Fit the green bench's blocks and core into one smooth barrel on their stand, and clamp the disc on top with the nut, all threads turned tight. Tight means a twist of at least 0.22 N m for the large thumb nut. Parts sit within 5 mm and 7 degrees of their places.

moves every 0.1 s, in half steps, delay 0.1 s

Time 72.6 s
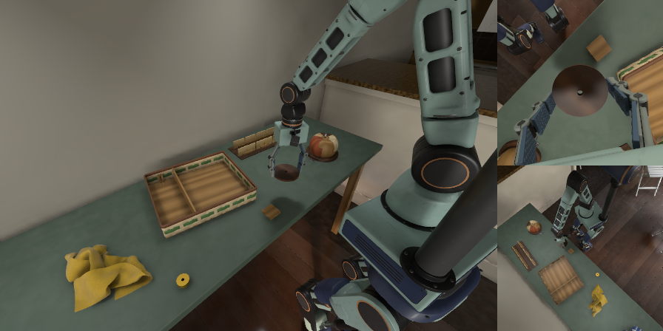C536 R535624413499600499403499477095e573487369

R573500595
R573500595
R571500593
R573500593
R573500593
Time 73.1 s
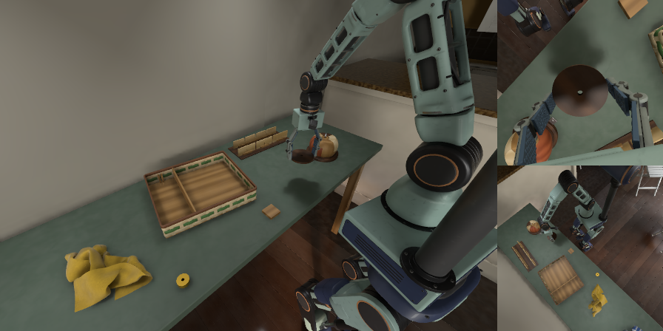C536 R555624440500600499403500477095e576491382

R571500593
R571498595
R573500593
R573500591
R573500593
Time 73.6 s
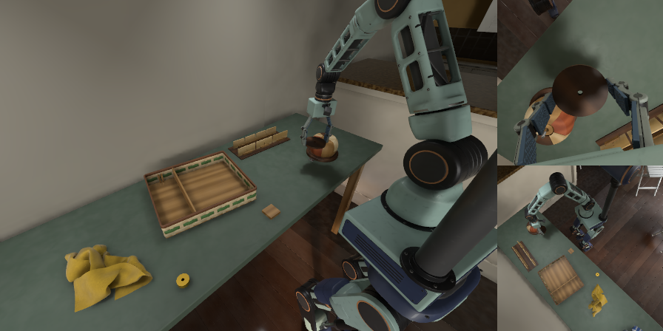C536 R574625466500600499403499477095e582499398

R571498593
R567500589
R560502580
R546510559
R529516536
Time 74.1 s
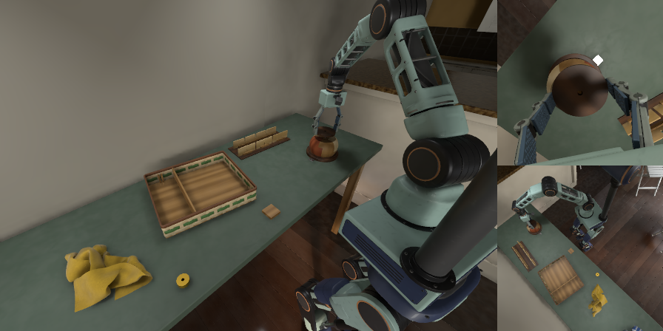C536 R590625488500600499403499477095e588509411

R513512517
hold
hold
hold
hold
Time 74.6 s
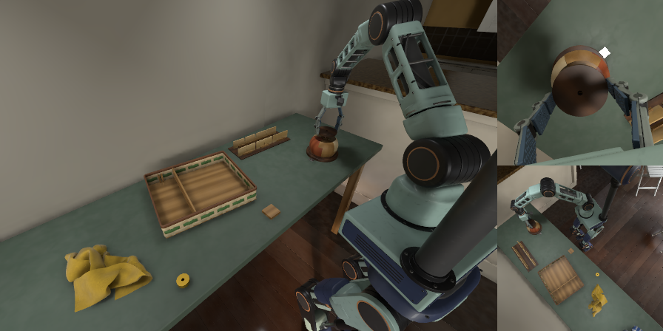C536 R592627491500600500403500477095e589512414

R498500500
R498502500
R498508500
R500510500
R500510500
R500510500
R500512500
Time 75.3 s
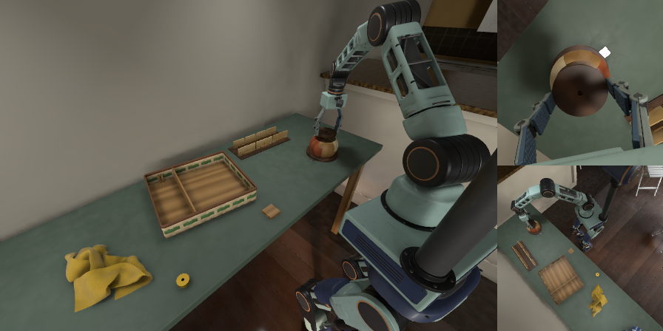C536 R592629491500600500403500477095e589513415

R500512500
R500510500
R500510500
R500510500
R500510500
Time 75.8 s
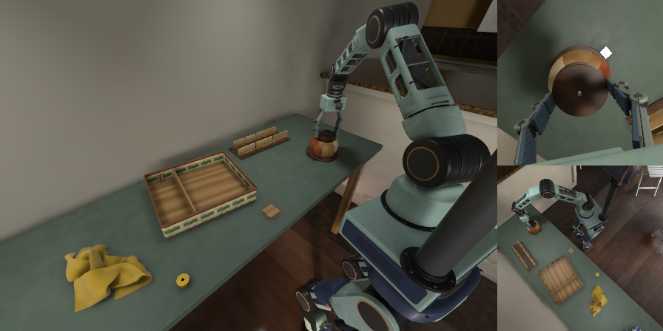C536 R592632491500600500403500477095e589515416

R500510500
R500510500
R500506500
hold
hold
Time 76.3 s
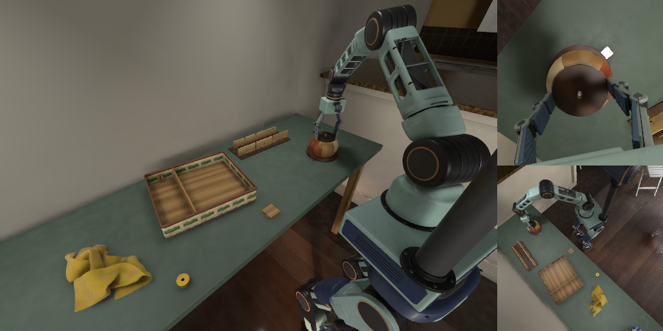C536 R592634491500600500403500477095e589516417

R500500500500500500513
hold
hold
hold
R500482500
